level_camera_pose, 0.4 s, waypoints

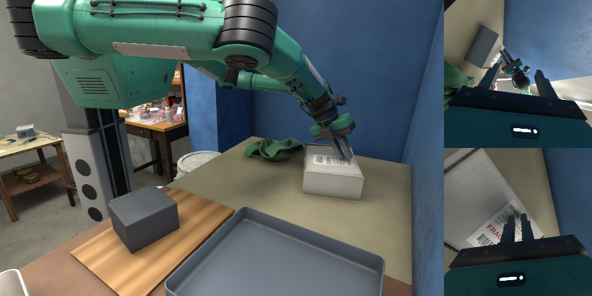R 364 302 676, 47 87 -15, 61 -44 -66, 13. L 414 200 993, 11 17 -98, 31 -94 -12, 70. Base. Camera 396, -1 37 93, 100 3 0
R591575419547587485561456434013 L604550498511517402531406488070 B500500500

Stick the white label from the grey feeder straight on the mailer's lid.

R589574420547587485561455434013 L604550498511517402531406487070
